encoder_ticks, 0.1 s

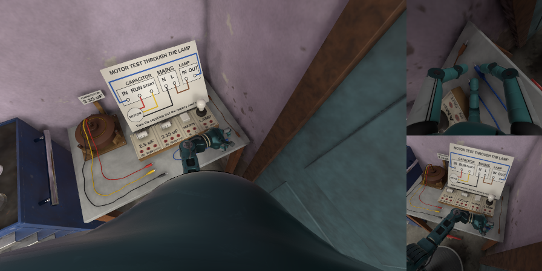R joints -16 7 72 -85 -64 -82, 529 -65 30, 43 -50 -76, -49 58 -65, 28, tips 0 -23 152, 19 11 153, -19 11 153. Torso joints 741. Camera 96 5 818, 49 4 -87, 8 -100 0
1867,2130,2869,1081,1317,1111,28,0,-23,152,19,11,153,-19,11,153,741

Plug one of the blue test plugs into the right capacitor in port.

1868,2140,2837,1071,1320,1136,28,0,-22,152,19,11,153,-19,11,153,741
